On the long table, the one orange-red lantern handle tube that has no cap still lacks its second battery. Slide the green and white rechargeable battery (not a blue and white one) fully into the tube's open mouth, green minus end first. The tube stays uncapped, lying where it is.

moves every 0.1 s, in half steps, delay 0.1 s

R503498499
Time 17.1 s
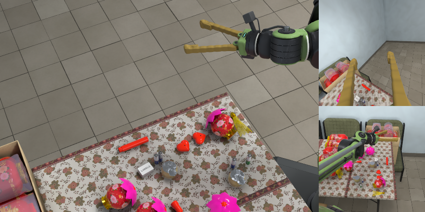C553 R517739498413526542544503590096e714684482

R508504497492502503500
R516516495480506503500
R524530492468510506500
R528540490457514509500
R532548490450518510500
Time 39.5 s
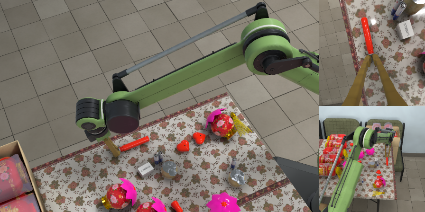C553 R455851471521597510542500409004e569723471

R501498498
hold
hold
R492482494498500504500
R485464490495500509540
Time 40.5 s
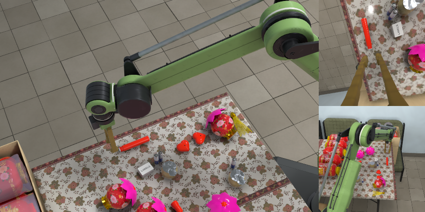C553 R454834469499600499542500409034e584707473

R512436499488500528540
R510448498491500522540
R508460497493502519540
R504478497494502511535
R503490499498500504500
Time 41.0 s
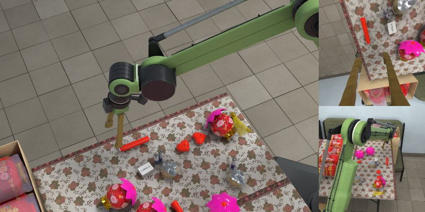C553 R456822469481598491541500409079e598696476

hold
R502498501
hold
hold
hold
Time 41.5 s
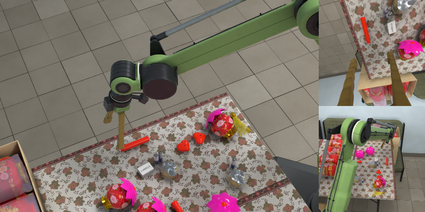C553 R456822469481598491542500409096e598696476

hold
hold
hold
hold
hold
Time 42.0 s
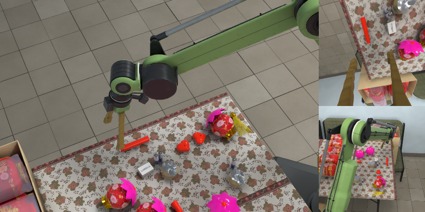C553 R456822469481598491542500409096e598696476

hold
hold
hold
hold
hold
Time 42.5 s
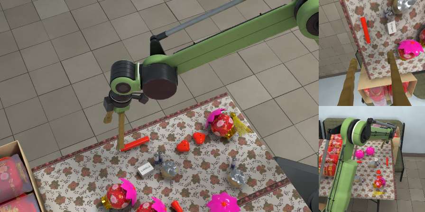C553 R456822469481598491542500409096e598696476

done
